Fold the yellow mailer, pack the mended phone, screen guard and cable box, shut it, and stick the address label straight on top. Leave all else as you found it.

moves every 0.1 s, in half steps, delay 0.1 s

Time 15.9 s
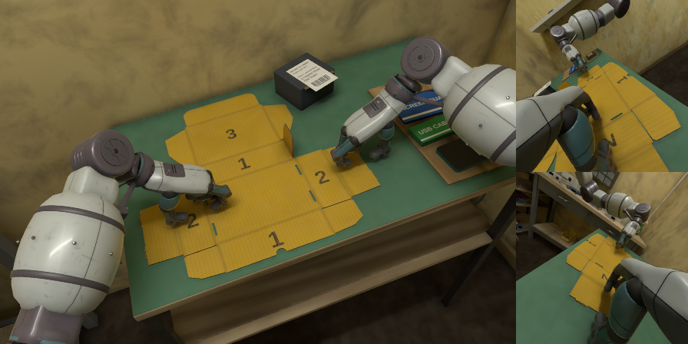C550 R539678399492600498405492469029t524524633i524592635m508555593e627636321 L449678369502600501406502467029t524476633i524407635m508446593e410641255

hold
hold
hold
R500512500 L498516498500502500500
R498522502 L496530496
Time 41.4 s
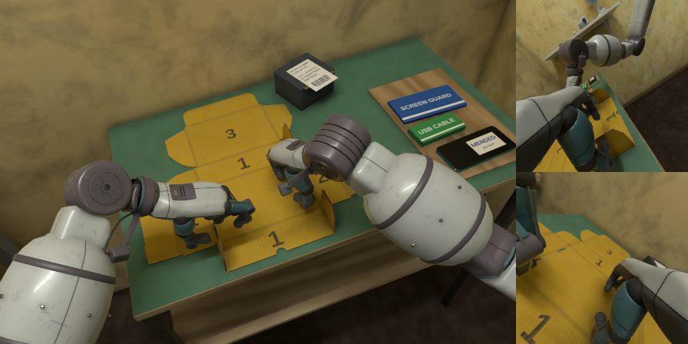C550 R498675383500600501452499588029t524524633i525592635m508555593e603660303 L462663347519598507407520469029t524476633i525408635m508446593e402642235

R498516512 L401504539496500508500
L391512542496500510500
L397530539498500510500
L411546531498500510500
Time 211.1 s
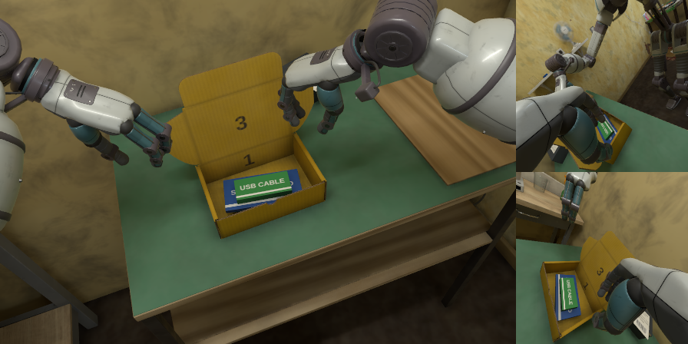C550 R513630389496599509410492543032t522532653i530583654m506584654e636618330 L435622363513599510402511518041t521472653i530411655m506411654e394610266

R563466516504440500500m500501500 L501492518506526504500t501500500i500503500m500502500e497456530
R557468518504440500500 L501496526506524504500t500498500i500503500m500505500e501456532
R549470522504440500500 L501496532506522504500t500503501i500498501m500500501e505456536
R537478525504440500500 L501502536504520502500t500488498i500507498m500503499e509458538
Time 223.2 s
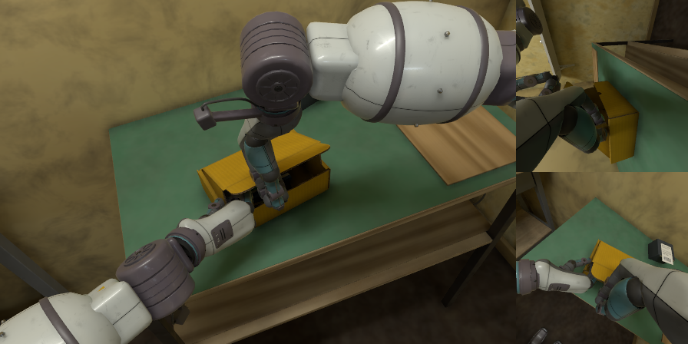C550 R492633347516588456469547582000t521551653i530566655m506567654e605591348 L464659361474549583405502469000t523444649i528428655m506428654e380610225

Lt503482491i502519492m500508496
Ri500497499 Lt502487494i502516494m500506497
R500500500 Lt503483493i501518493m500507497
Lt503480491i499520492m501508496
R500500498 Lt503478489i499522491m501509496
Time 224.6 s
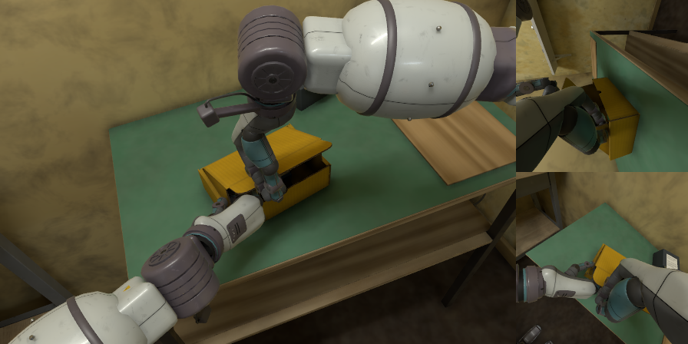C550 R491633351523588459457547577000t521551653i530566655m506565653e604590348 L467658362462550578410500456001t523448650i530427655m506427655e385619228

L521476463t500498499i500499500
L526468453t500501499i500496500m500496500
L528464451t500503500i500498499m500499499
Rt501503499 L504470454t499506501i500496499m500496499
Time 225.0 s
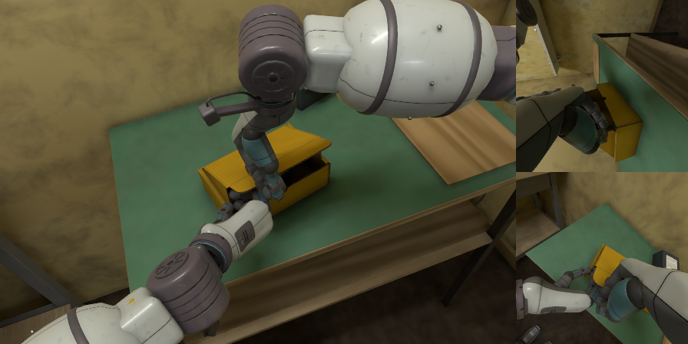C550 R491633351522588459458547578000t520550653i530563654m506566653e605590348 L471653353462549578410500456003t523448649i530424655m507425654e384618225

L467478461t499511503i500495500m499492500
Ri500499500 L429482468494500494500t499516503i500492500m499487500
L409482473486504488500t499518502i500491500m499489500
L418480487481508483500t499517501i500490500m500490500
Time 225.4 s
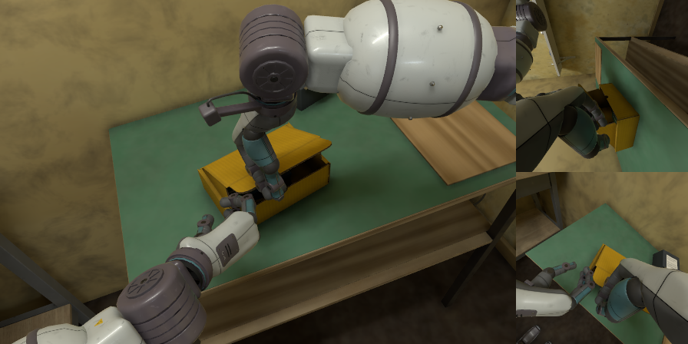C550 R491633351522588459458547578000t520551653i530565655m506566653e604590348 L460649346465554577410502457028t522463652i530417655m506414654e376602214

Ri500498499 L446484506479508481500t499515501i500489500m500491501
L467486519479508479500t500513501i500489500m500490501
L473486521479508479500t500512500i500489500m500489500
L473486521481508481500t500512500i500489500m500489500
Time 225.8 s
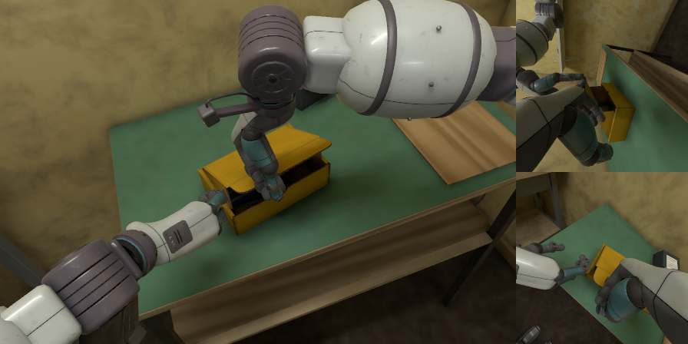C550 R491633351522588459458547578000t520551653i530565655m506565653e604590348 L452646348478569569408509462057t521480653i530403655m506402655e372588213

L477488523481508481500t500512500i500489500m500489500
L481488523481508481500t500512500i500489500m500489500
L483488523481508481500t500512500i500489500m500489500
L481490525479508479500i500492500
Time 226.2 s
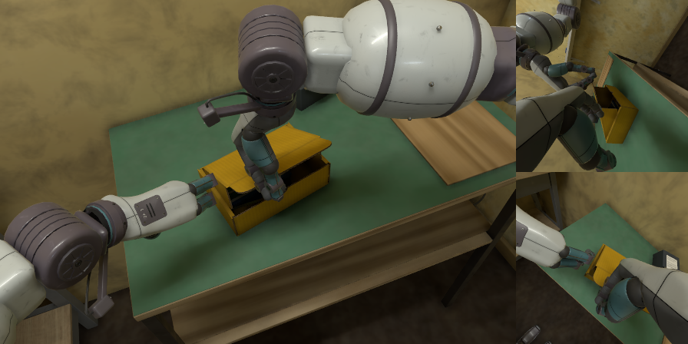C550 R491633351522588459458547578000t520551653i530565655m506566653e604590348 L448644352491579560407516466086t521495653i530389655m506388655e372583217

L479488531475510477500e507528532
L475486535473512473500e513546540
L475488539467514469500
L470484549463516465500
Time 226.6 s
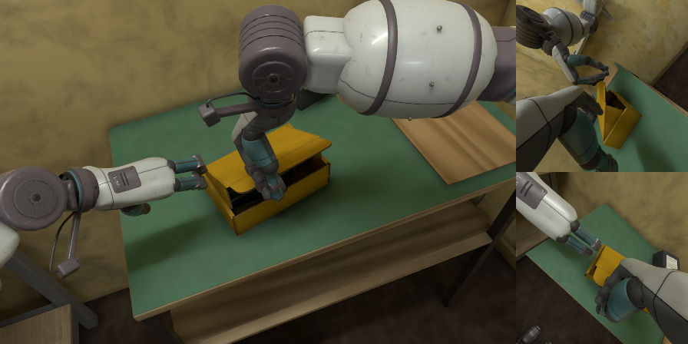C550 R491633351522588459458547578000t520551653i530565655m506566653e604590348 L444642358512590543408527470095t521500653i530385655m506384655e374591225

L476484561461520463500
L488490574461524465500
L517496587469524471500
L551506596481524481500e571538650
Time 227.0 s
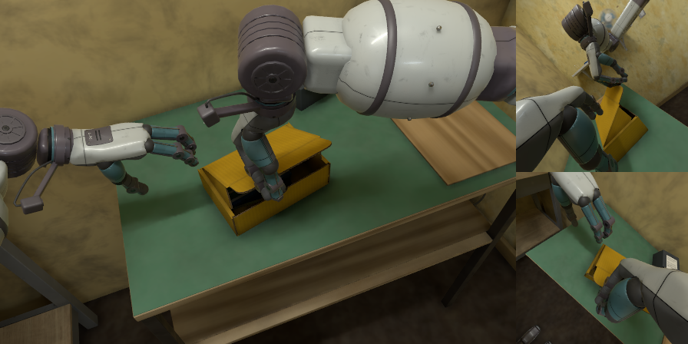C550 R491633351522588459458547578000t520551653i530565655m506566653e604590348 L442639371540590516413543476095t521500653i530385655m506384655e383602251

L575516597492524492500e579526643
L583518595498524496500e586518635
L583516593500522498500e594508629
L581522589500520498500e600504621
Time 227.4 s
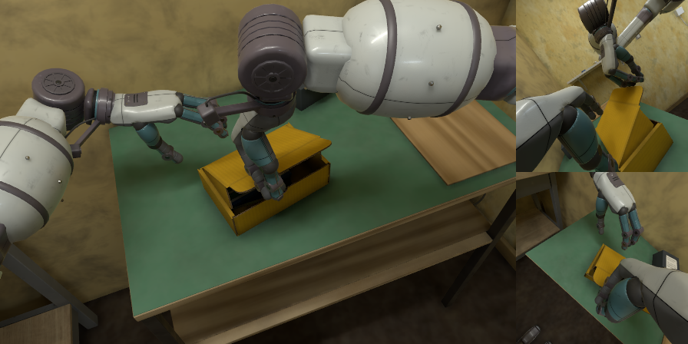C550 R491634351522588459458547578000t520551653i530565655m506566653e604590349 L458643390548588505413548490095t521500653i530385655m506384655e401607280

L574528575502516498500e595502601
L566548552502512500500e580508573
L551558528500508500500e557516544
L538558507e531522517
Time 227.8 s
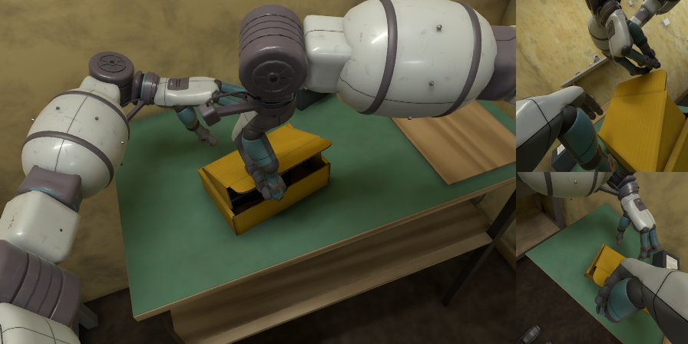C550 R491633351522588459458547578000t520551653i530565655m506565653e604590348 L472651402550586500414550499095t521500653i530385655m506384655e419608296

L524550499
L518540497
R500500500 L512528496
hold
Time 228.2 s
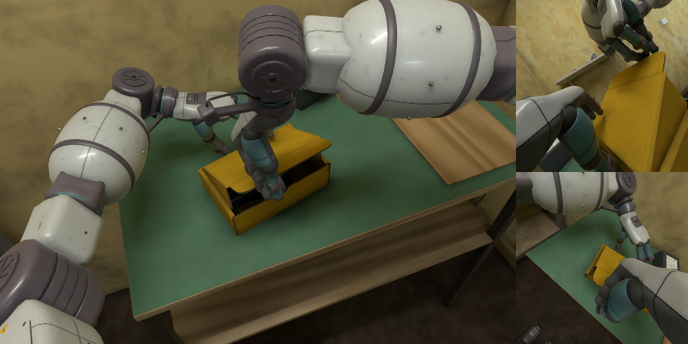C550 R491633351522588459458547578000t520551653i530565655m506566653e604590349 L477660401550587500413550499095t521500653i530385655m506384655e421612297

L500502500
hold
hold
hold
R508500510500494500500t501503499 L496498500500494494500
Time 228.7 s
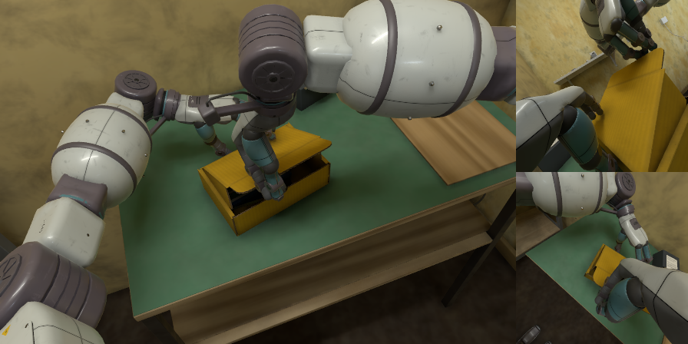C550 R491633351522588459458547578000t520551653i530565655m506566653e604590348 L477660401550587500413550499095t521500653i530385655m506384655e421612296

R515504519502490500500 L494496500500490488500
R518516511514492506500 L494498498500492490500
R514532492526496515500
R513542484531498521500 Lt501500500
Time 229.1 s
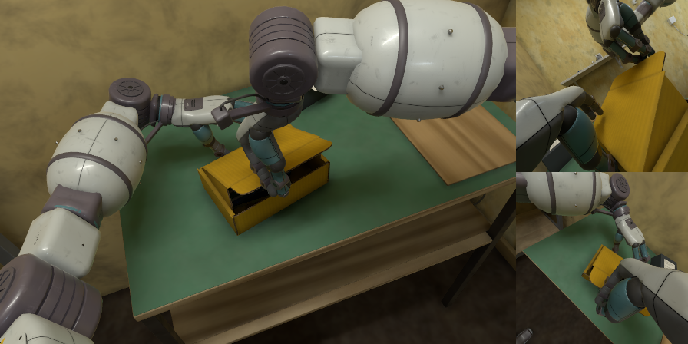C550 R494636353520593469452537579000t521551653i530565655m506564652e611591347 L476659401555584503417555495095t520500653i530385655m506384655e420615294

R511548484531500521500e555532482
R506548490531500521500e549532480
R500550496531500521500e545538479
R496550502531500521500e537542477 Lt504497501
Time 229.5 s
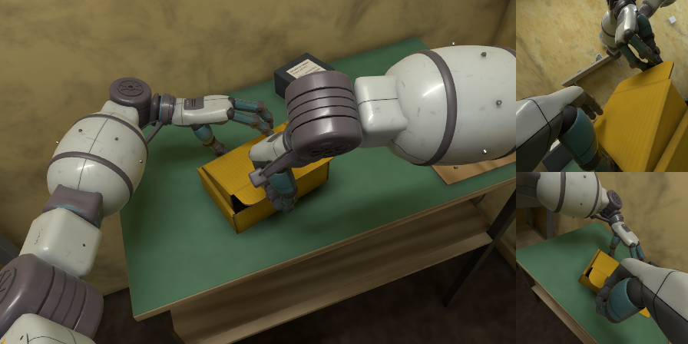C550 R495645351506599491448510585000t521551653i530565655m506562652e621598344 L476659401555584504416555495098t517503652i530385655m506384655e420615294

R496550506529500519500 Lt506496501
R492542514525498517500 Lt508496501
R487544518520498513500i500497499 L502504500498500498500t510494502
R485538524516500511500 Lt512492502
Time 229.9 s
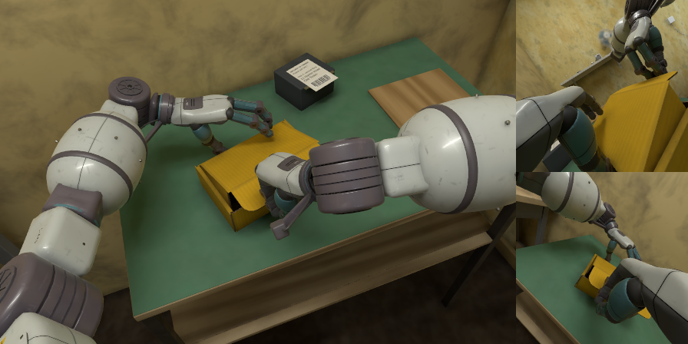C550 R493654354494599510448489585000t521550653i530565655m506559650e626607339 L475659401554584504416555496099t515504652i530385655m506384655e420614294

R483528525510500508500 Lt513491502
R483524525506498504500 Lt513491502
R483520523502498502500 Lt512491501
R485516520496500498500e486498506
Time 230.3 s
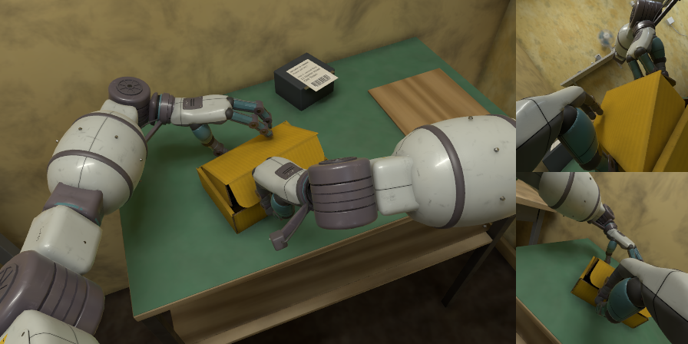C550 R490659359491598515448483584000t521550653i531565655m506562652e625610338 L475659402555584503416555496095t523500653i530385655m506384655e420614294

R489512516494500498500e486492508
R492510510494498498500
R496508504496498498500
Lt507494501
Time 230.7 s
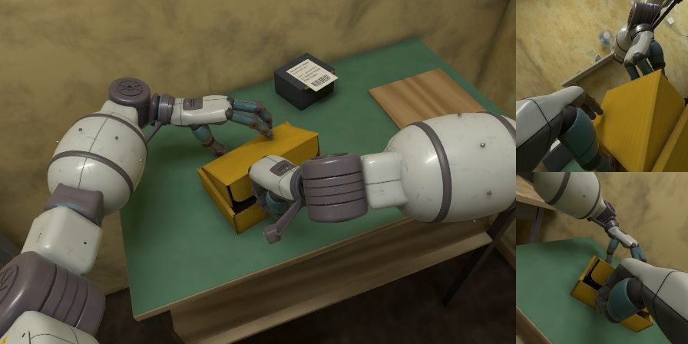C550 R489660360492599513448485584000t521551653i531565655m506563652e623609339 L475659402555584503417555496095t523500653i530385655m506384655e420615294

hold
R498504502i500498499 L504500496498498500500t506494501
R500510506490498494500 L506502496498496506500
R500516508484496489500 L510504498498496514500
R502520502480496489500 L510506498497496516500
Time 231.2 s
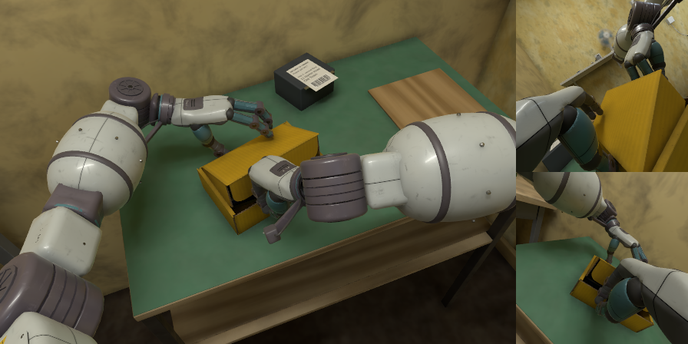C550 R489662361494599510448488584000t521551653i531565654m506563652e622609339 L476659401552585504415552495095t522500653i530385655m506384655e419614294

R504522494480498489500 L510506498497496516500
R506526490480500487500 L510508498497498516500
R504520490480500487500 L510506500497498516500t506494501
R504516492480500489500 L510508498498498514500i499501500
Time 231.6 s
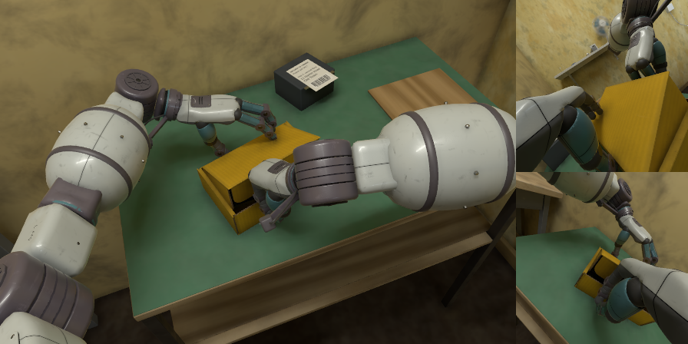C550 R491665359501600499447502585000t521551653i531565654m506563652e620608340 L477660401542591504410542495095t522499653i530383655m506384655e418612294

R504512494480498489500e484486509 L510508498497498516500
R504506496484498491500 L514502498495498526500e488468508
R504500494 L518496499495498540500i500503501
R511494484 L524490499494498556500
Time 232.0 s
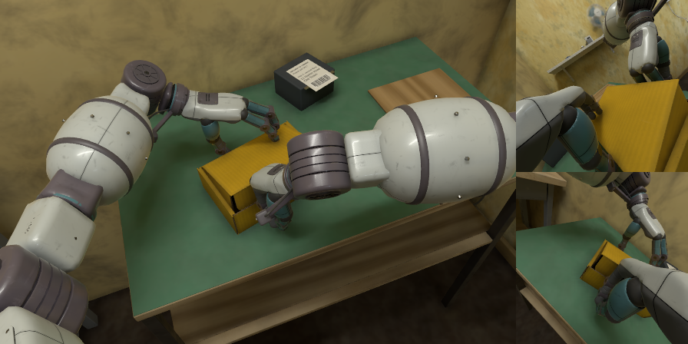C550 R492667356506599490447512584000t521551653i531565654m506565653e619606341 L477660402530595503405530494095t521499653i529382654m506384655e416606296

R517484477 L526490495494498562500i501505501
R521468471 L533500473496498550500t502499501
R521456473 L538516451497500530500t496504500i503503501e478476491
R515442476 L534524441497502520500t495505499
